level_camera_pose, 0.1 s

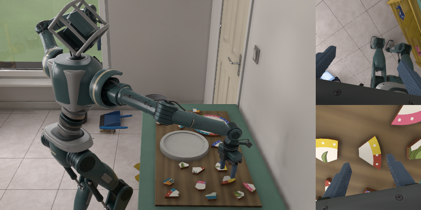R 324 963 1205, 0 100 -1, 46 -1 -89, 63. L -377 634 1952, 1 100 0, 71 -1 -71, 110. Base. Camera 1033, 1 47 89, 100 -1 0
R581741551500600499546499411063 L406658738501600500571499429110 B500500500

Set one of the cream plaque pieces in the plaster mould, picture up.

R581741551501600499543499410063
